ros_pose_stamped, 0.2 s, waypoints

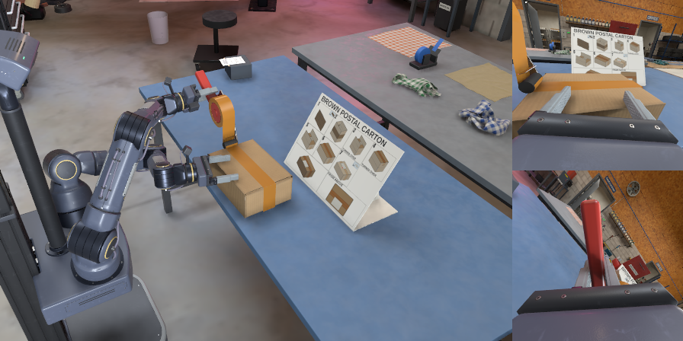R 627 152 250, 100 3 0, 1 -54 84, 22. L 552 -122 115, 97 -23 -4, -23 -97 0, 100. Base. Camera -16 -1264 1083, 40 68 -61, 87 -50 1
right_pose: {position: {x: 0.6267, y: 0.1516, z: 0.2502}, orientation: {x: 0.615, y: 0.348, z: 0.625, w: 0.331}}
right_gripper: {position: 0.0218}
left_pose: {position: {x: 0.5517, y: -0.1224, z: 0.1147}, orientation: {x: 0.718, y: -0.084, z: 0.686, w: 0.081}}
left_gripper: {position: 0.0999}
base: {forward: 0.0000, left: 0.0000, turn_left: 0.000}

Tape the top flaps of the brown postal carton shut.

right_pose: {position: {x: 0.6270, y: 0.1548, z: 0.2474}, orientation: {x: 0.617, y: 0.346, z: 0.626, w: 0.328}}
right_gripper: {position: 0.0000}
left_pose: {position: {x: 0.5527, y: -0.1229, z: 0.1055}, orientation: {x: 0.728, y: -0.085, z: 0.675, w: 0.079}}
left_gripper: {position: 0.1001}
base: {forward: 0.0000, left: -0.0001, turn_left: 0.000}
